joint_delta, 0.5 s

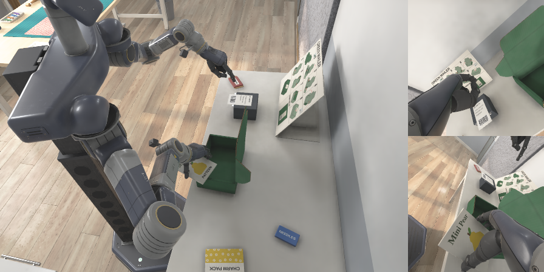R joints 58 80 -129 132 25 -43 48, 301 -93 111, 2 -3 -100, 62 79 -1, 96, tips 14 -11 123, 21 105 124, 4 108 124, -13 100 121, -27 100 105. L joints 70 59 -67 121 61 -79 12, 455 214 271, 13 -6 -99, -90 41 -14, 0, tips 32 -77 95, 29 -110 122, 5 -40 64, -10 -38 59, -22 -37 55. Torso joints 632. Base. Camera 338 -734 973, 1 67 -74, 99 -11 -8

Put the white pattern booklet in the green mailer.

R233693501282843768327491t500507502i500494502m500500500r500500500l500501499 L503496497503497501499500t500500500i500500500m500500500r500501500l500500501 T502 B500500500
